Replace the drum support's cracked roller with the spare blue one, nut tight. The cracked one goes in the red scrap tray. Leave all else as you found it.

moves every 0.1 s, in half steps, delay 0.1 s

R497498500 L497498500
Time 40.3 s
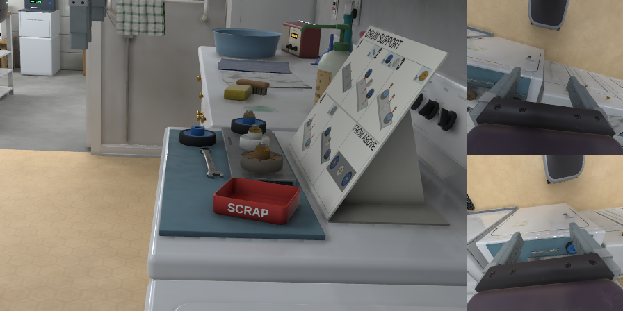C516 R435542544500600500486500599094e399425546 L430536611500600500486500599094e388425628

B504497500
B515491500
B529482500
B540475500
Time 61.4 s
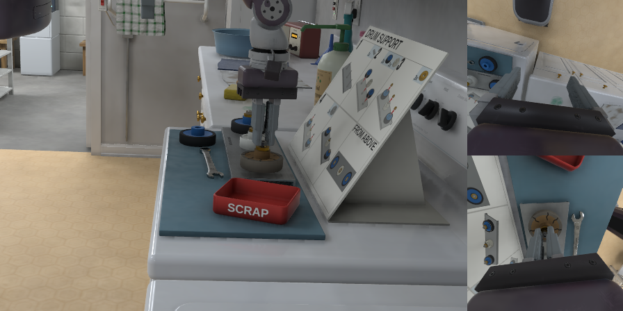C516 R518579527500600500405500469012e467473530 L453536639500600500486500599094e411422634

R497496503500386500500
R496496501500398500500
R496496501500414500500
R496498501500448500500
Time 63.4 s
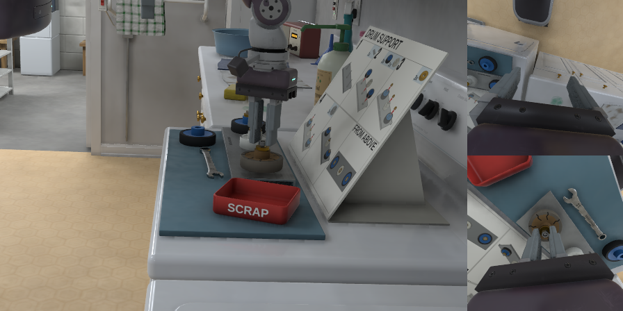C516 R518578527501600500415501553020e467472530 L453536639500600500486500599094e411422634

R499498501500616500500
R497498500500616500500
R497498500501616499500
R497498500501616499500
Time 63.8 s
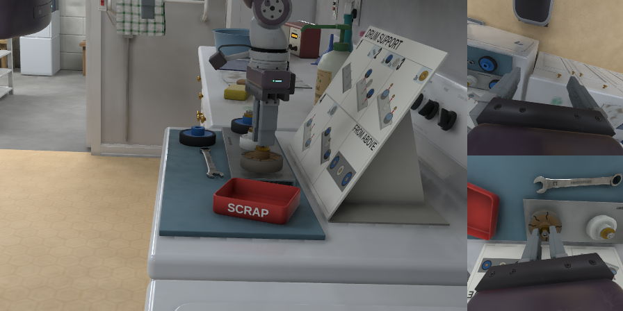C516 R518578527500600500482500598020e467473531 L453536639500600500486500599094e411422634

R497498500500616500500
R497498500500616500500
R499498501501618499500
R499498501501616499500
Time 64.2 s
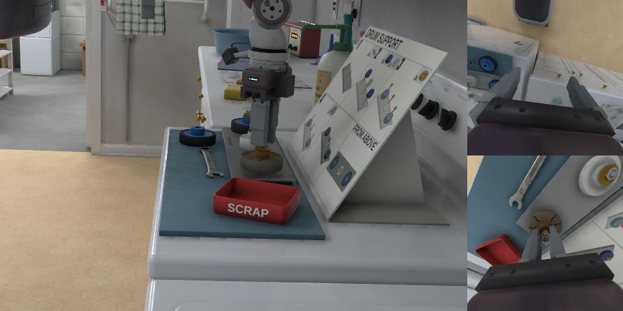C516 R518579527500600500561500579020e467473531 L453536639500600500486500599094e411422634

R497498500500616500500
R497498500500616500500
R499498501501616499500
R499498501501618499500
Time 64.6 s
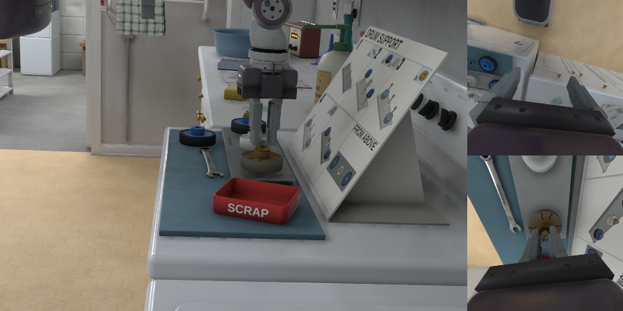C516 R518579527500600500600500507020e467473531 L453536639500600500486500599094e411422634

R497498500500612500500
R497498500500604500500
R497498500500586500500
R497498500499552499500
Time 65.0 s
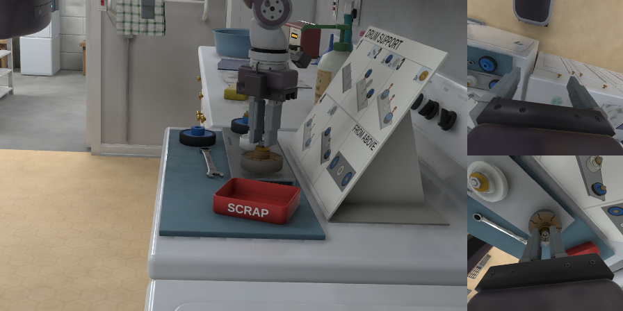C516 R518579527500600500577500436020e467473531 L453536639500600500486500599094e411422634

R497498500499520499500
hold
hold
R499498501500496500480
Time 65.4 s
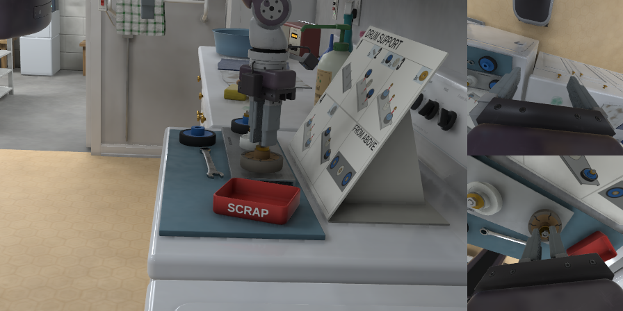C516 R518579527500600500565499424020e467473531 L453536639500600500486500599094e411422634

R499498501500488500500
R497498500500464500500
R497496500500436500500
R497496500500410500500
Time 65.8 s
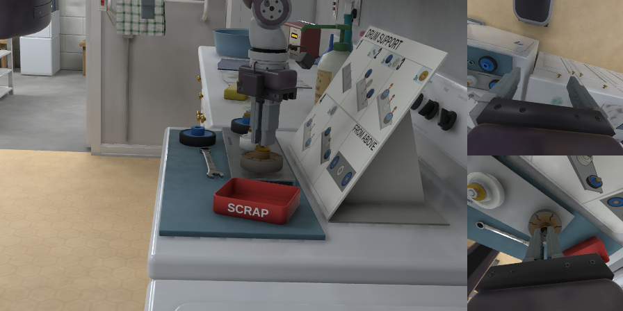C516 R518579527501600500578499437012e467473531 L453536639500600500486500599094e411422634

R497496500500394500500
R497496500500386500500e506496500 Le503502500
R497496500499384501500
R497496500499384501500
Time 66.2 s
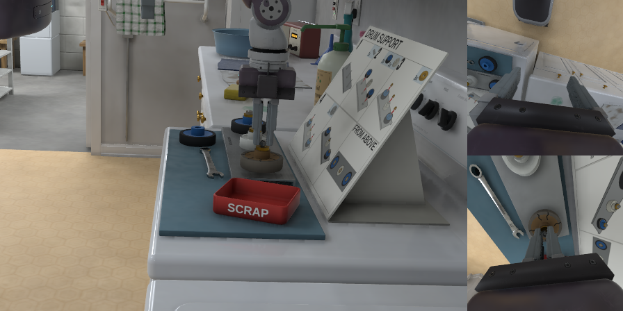C516 R518578527501600500600499507012e467472531 L453536639500600500486500599094e411422634

R497496500500382500500
R497496500500382500500
R497496500499384501500
R497496500499384501500
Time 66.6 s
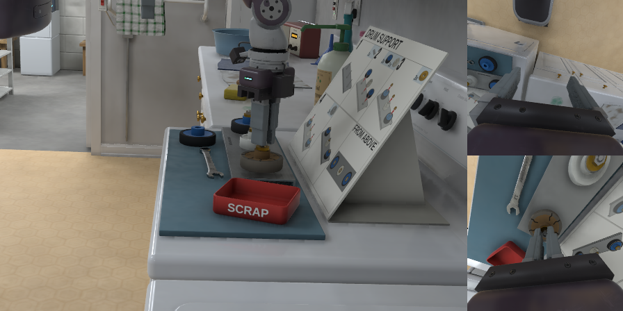C516 R518578527500600500561500579012e467472530 L453536639500600500486500599094e411422634

R497496500500384500500
R497496500500382500500
R497496500499384499500
R497496500499384499500
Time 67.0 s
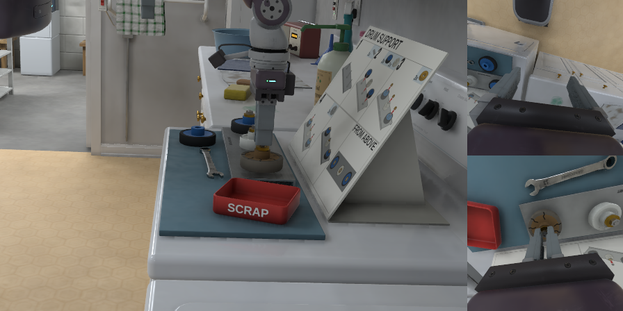C516 R518578527500600500482500598012e467472530 L453536639500600500486500599094e411422634

R497496500497384500500
R497496500499382501500
R499496501499382501500
R499496501500384500500
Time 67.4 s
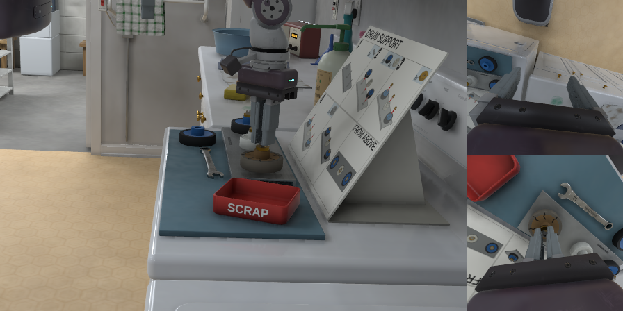C516 R518578527500600500415500553012e467472530 L453536639500600500486500599094e411422634

R497496500499388499500
R497498500499400499500
R499498501500420500500
R499498501500452500500
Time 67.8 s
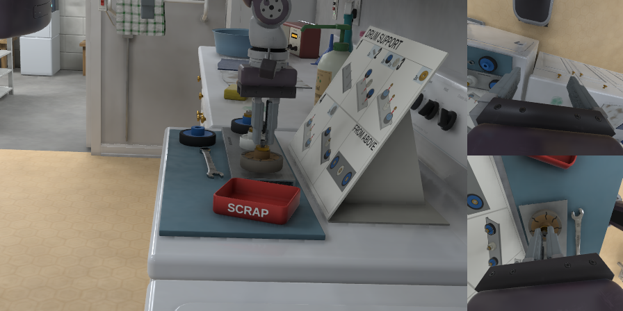C516 R518578527501600500402500480012e467472531 L453536639500600500486500599094e411422634

R497498500500482500500
hold
hold
R497490500
R497482500
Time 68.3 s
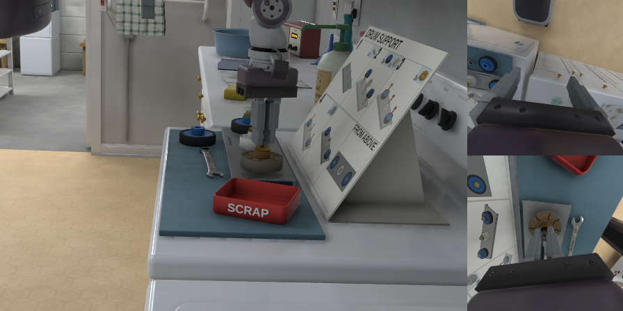C516 R518578527500600500406500466012e467472531 L453536639500600500486500599094e411422634

R497482500
R499486501
R499490501
hold
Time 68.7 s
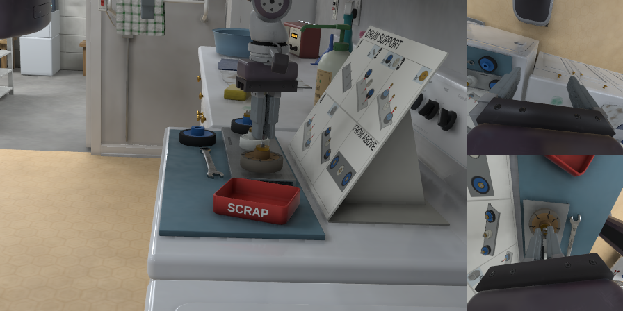C516 R518575527500600500406500466012e467470531 L453536639500600500486500599094e411422634

hold
hold
R482500487500532500500
R462502473500566500500
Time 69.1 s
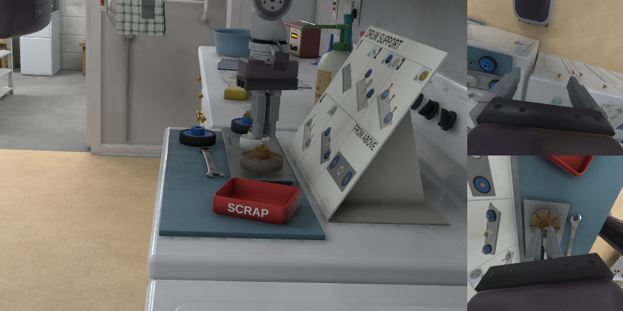C516 R518575527500600500405500468012e467470531 L453536639500600500486500599094e411422634

R437510455500588500500
R422522442500598500500
R417538441500600500500
R424552445500598500500
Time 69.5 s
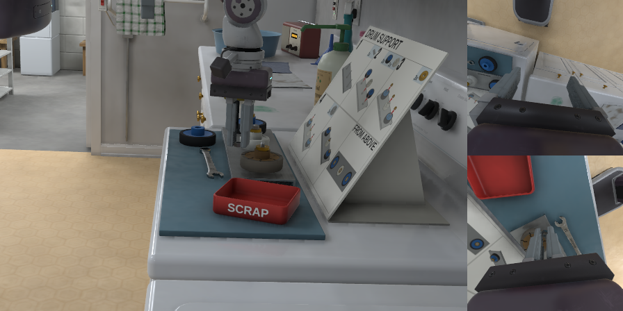C516 R504579517501600500405501532012e463465525 L453536639500600500486500599094e411422634

R448556464500588500500
R473554481500574500500
R489540494500544500500
R494526500500516500500
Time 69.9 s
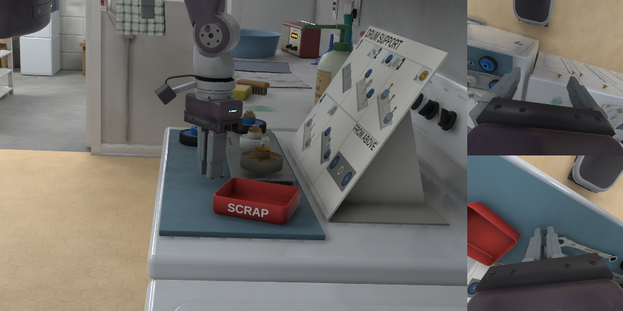C516 R495590511500600500439500579012e463470519 L453536639500600500486500599094e411422634

R499514501
R499508501
hold
hold
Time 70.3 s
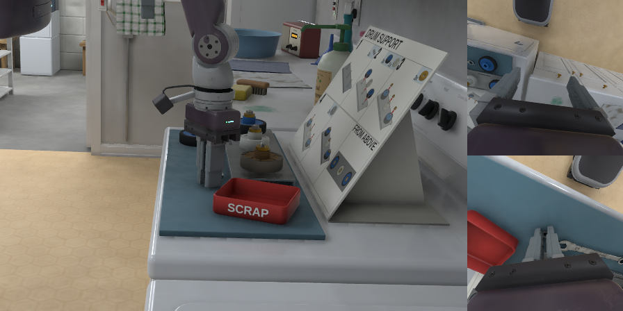C516 R495593511500600500441500581012e463474518 L453536639500600500486500599094e411422634

hold
R497500500500500500526
hold
hold
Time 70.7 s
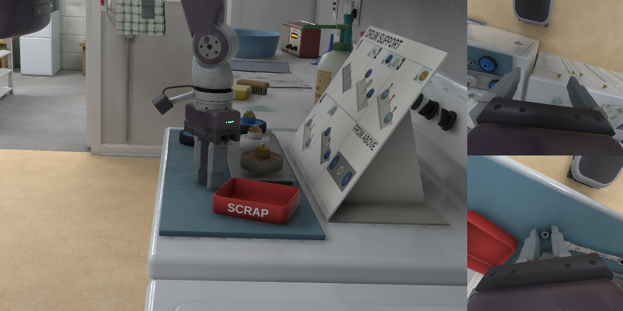C516 R495593511500600500441500581038e463474518 L453536639500600500486500599094e411422634

R499498501
R499488501
R499472501
R508454509
R527440524
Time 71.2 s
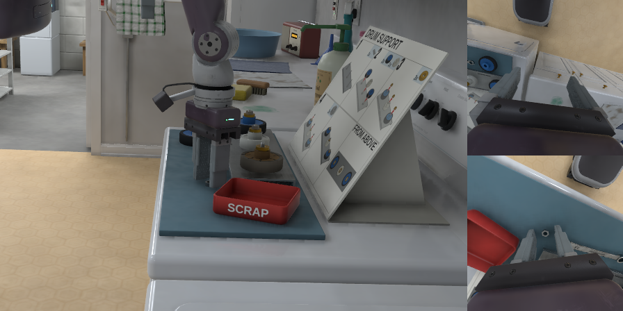C516 R495591511500600500441500581038e463472518 L453536639500600500486500599094e411422634

R546434539
R562438549
R570452555
R570466558
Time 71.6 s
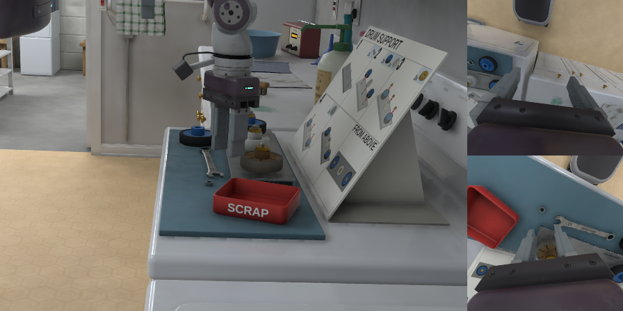C516 R504579517501600500441501581038e463465524 L453536639500600500486500599094e411422634

R560484548
R538510530
R518524516
R506524506
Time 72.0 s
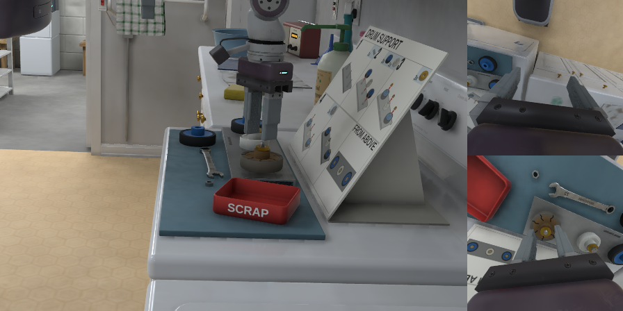C516 R517576527500600500441500581038e466470530 L453536639500600500486500599094e411422634

R499516501
R496512499
R497506500
hold
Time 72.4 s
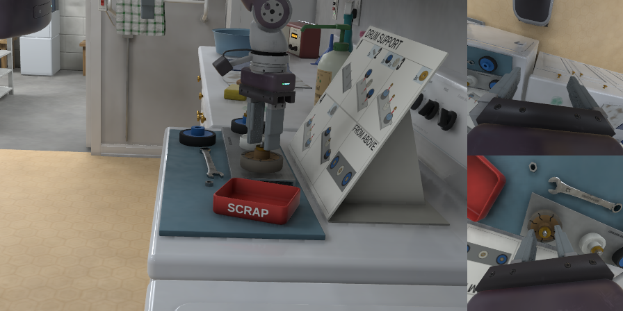C516 R518580527500600500441500581038e468474531 L453536639500600500486500599094e411422634

hold
hold
R497498500500500500462
hold
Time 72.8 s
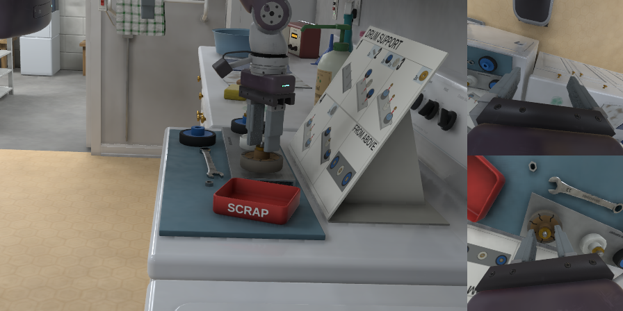C516 R518580528500600500441500581037e468474531 L453536639500600500486500599094e411422634

hold
R497498500
R497488500
R497470500
R482462501
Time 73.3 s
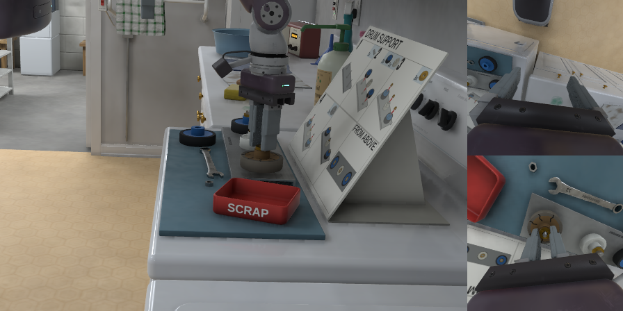C516 R518580527500600500441500581022e468474531 L453536639500600500486500599094e411422634

R453468504
R424492505
R404518504
R395540504
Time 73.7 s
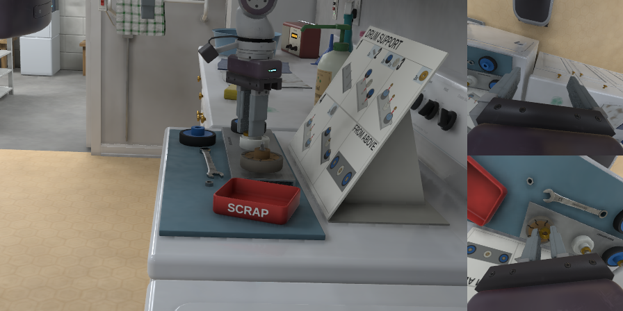C516 R510575528501600500441501581022e464464531 L453536639500600500486500599094e411422634

R397554506
R415558504
R445554503e513526499 Le501502501
R470544501
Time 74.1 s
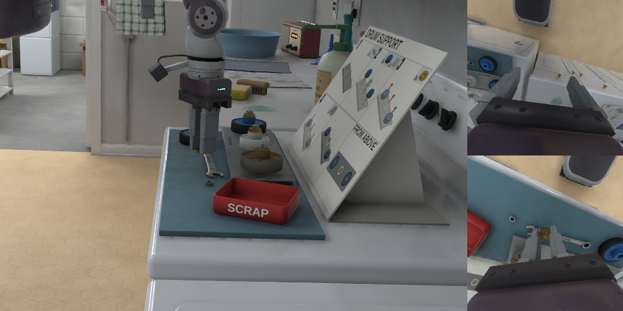C516 R490585529501600500441500581022e461464531 L453536639500600500486500599094e411422634

R489532500
R497520500
R499510501
R499504501
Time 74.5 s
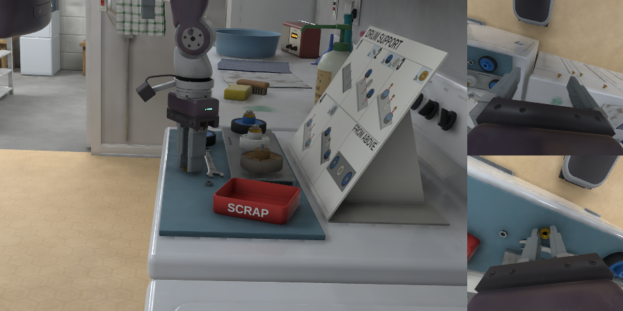C516 R486593529500600500441500581022e464469530 L453536639500600500486500599094e411423634

hold
hold
hold
R497504500500500500523
hold
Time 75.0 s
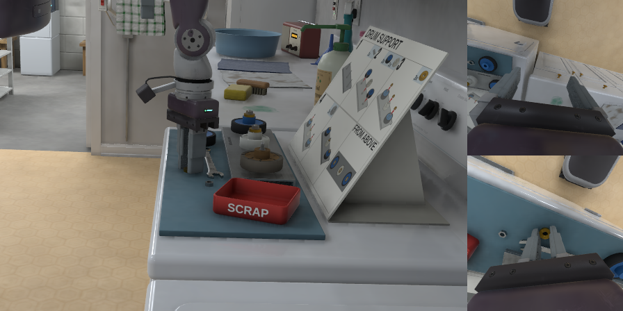C516 R486593529500600500441500581021e464469530 L453536639500600500486500599094e411423634

hold
hold
R499488501
R500470500
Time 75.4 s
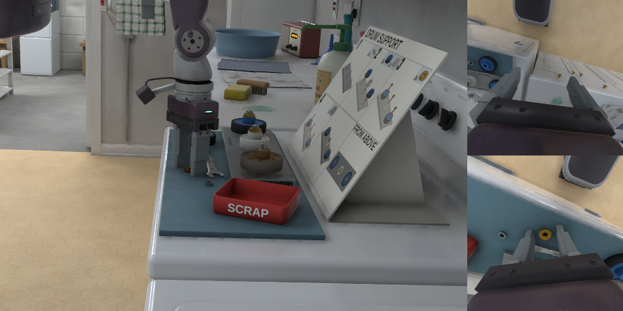C516 R486593529500600500441500581044e464470530 L453536639500600500486500599094e411423634

R518450499
R545434498
R575432497
R593440496
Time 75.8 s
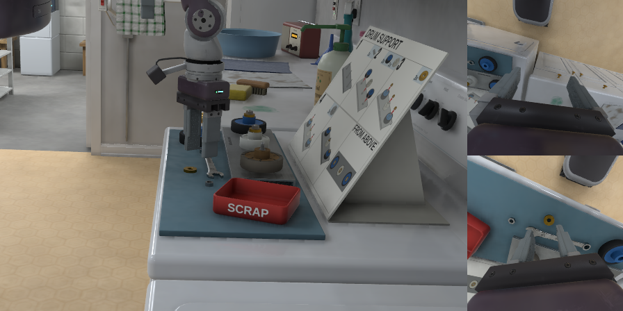C516 R492583529501600500441500581044e462463531 L453536639500600500486500599094e411423634

R599454496
R602468496
R582492496
R548522498
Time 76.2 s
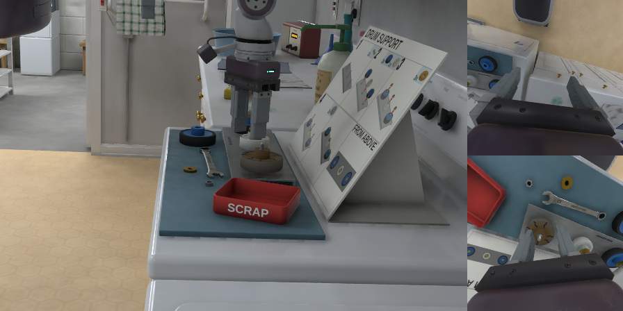C516 R513575528500600500441500581044e465465531 L453536639500600500486500599094e411423634

R518536499
R503534500
R497524500
R497514500
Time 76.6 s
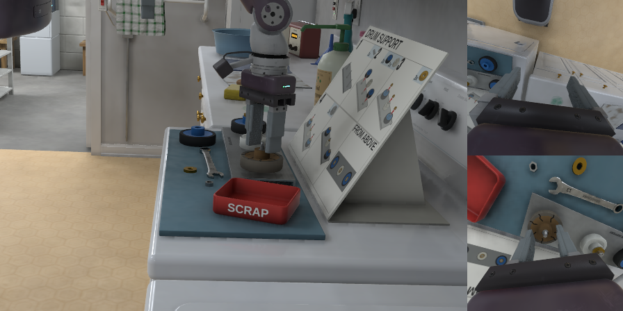C516 R518581527500600500441500581044e468474530 L453536639500600500486500599094e411422634

R497508500
hold
hold
hold
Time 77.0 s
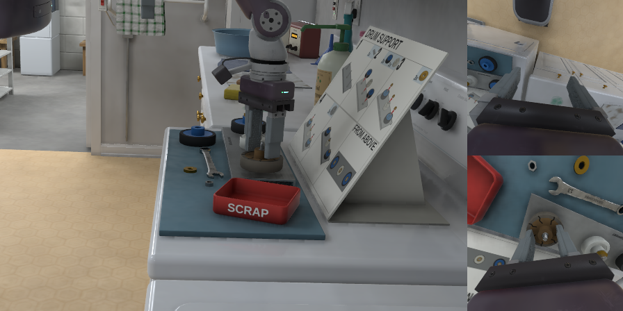C516 R518583527500600500441500581044e469476530 L453536639500600500486500599094e411422634

R499498501500500500460
R499498501500500500460
R497498500500500500470
R497498500
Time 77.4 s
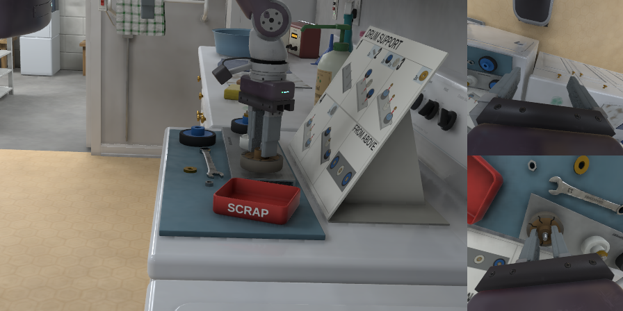C516 R518583527500600500441500581026e469476530 L453536639500600500486500599094e411422634

R497494500
R497478500
R497456500
R497432500
R497420494
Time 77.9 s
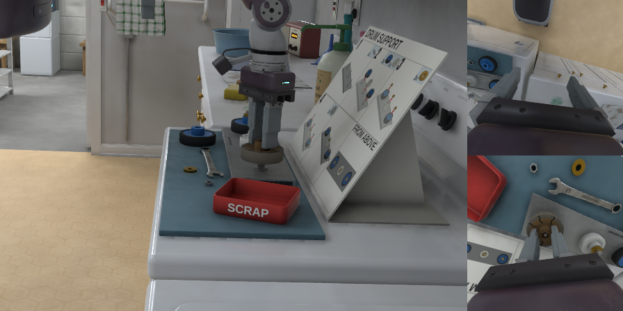C516 R518578527500600500441500581026e468473530 L453536639500600500486500599094e411422634

R495434466
R492460432
R493484404
R492500388
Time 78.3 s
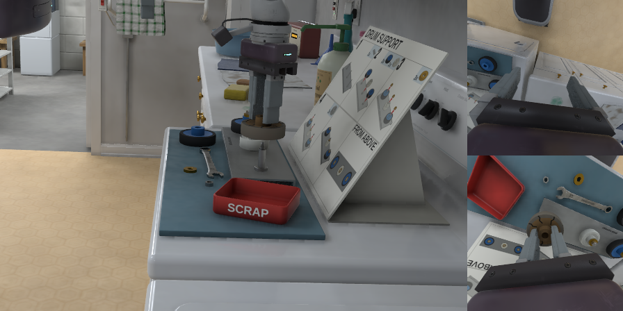C516 R517566518500600500441500581026e464464527 L453536639500600500486500599094e411422634

R490516384
R490526390
R491530408
R494530431
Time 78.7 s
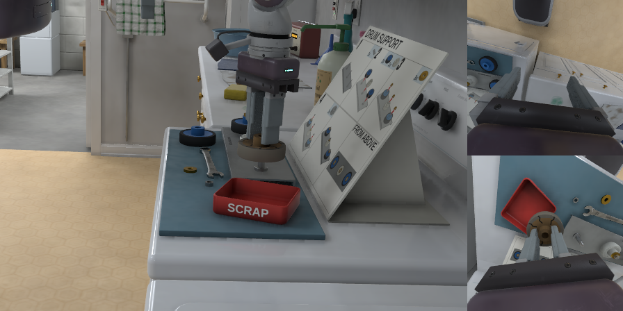C516 R515570495500600501441499581026e463469513 L453536638500600500486500599094e411422634

R495526457
R497522477
R499514490
R497508497
